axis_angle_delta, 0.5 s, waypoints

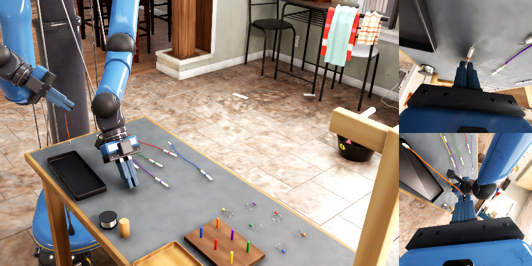R 493 -248 206, 61 56 -56, 3 69 72, 3. L 679 -174 24, 57 -3 -82, 4 100 -2, 6. Camera 1544 -678 719, -67 57 -48, 64 77 3

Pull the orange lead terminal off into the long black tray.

right position: 0.8 -2.4 -3.1; rotation: -0.97 0.06 -0.26 2.3; gripper: 0.0
left position: -0.1 -0.1 -0.6; rotation: 1.00 -0.06 -0.01 0.9; gripper: 2.2
